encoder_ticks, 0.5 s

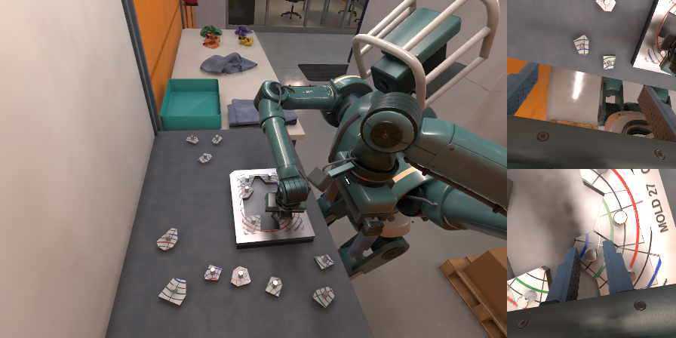R joints 102 -15 -108 86 -71 94 12, 315 69 58, -5 -41 -91, -99 11 1, 26. L joints 6 124 28 118 -43 99 -141, 285 304 324, 0 0 -100, 0 -100 0, 110. Torso joints 372. Base. Camera 502 551 693, -14 -72 -68, -99 13 6
3207,1876,822,3024,1246,3123,2188,26,2114,3462,2371,3393,1557,3175,449,110,372,0,0,2048

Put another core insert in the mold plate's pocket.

3256,1971,864,3077,1267,3145,2176,26,2113,3463,2372,3393,1558,3174,449,110,372,0,0,2048
